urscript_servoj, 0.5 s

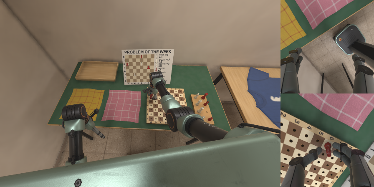R joints 31 -6 50 -4 -79 -15, 575 -169 58, 3 3 -100, 95 32 4, 27, tips 0 -22 145, 12 21 146, -12 22 146. L joints -11 -2 122 -2 -111 43, 346 232 158, 0 0 -100, -72 -70 0, 126, tips 0 75 145, 12 -74 147, -12 -74 147. Torso joints 861. Base. Head -9 57. Camera 122 -10 829, 53 -8 -84, -15 -99 0
servoj([0.5403, -0.1116, 0.8665, -0.0681, -1.3750, -0.2598]) # right
rq_move(201) # right
set_thumb([0.000, -0.022, 0.145]) # right
set_index([0.012, 0.021, 0.146]) # right
set_middle([-0.012, 0.022, 0.146]) # right
servoj([-0.1931, -0.0325, 2.1223, -0.0351, -1.9294, 0.7532]) # left
rq_move(0) # left
set_thumb([0.000, 0.075, 0.145]) # left
set_index([0.012, -0.074, 0.147]) # left
set_middle([-0.012, -0.074, 0.147]) # left
set_torso([0.861])
set_base([0.000, 0.000, 0.0000])
set_head([-0.1487, 0.9987])

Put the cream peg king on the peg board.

servoj([0.5310, -0.1130, 0.9075, -0.0696, -1.4059, -0.2619]) # right
rq_move(187) # right
set_thumb([0.000, -0.026, 0.145]) # right
set_index([0.012, 0.025, 0.146]) # right
set_middle([-0.012, 0.026, 0.146]) # right
set_base([0.000, 0.000, 0.0003])
